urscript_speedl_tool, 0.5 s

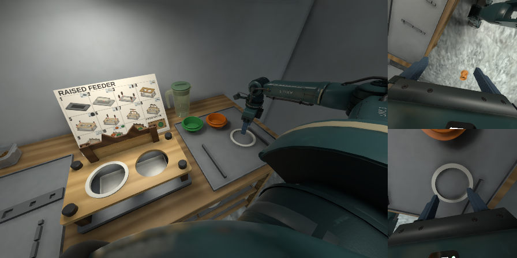R 253 452 514, 0 100 -1, 56 0 83, 68. L -455 258 -158, -1 100 1, 73 1 -69, 110. Base. Head -36 42. Camera 534, 0 67 74, 100 0 0

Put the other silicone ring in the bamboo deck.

speedl(in_tool([0.003, -0.002, 0.097, -0.02, 0.00, 0.02]), a=5) # right
rq_move(98) # right
speedl(in_tool([0.000, 0.000, 0.000, 0.00, 0.00, 0.00]), a=5) # left
rq_move(0) # left
set_base([0.000, 0.000, 0.000])
set_head([0.00, 0.00])
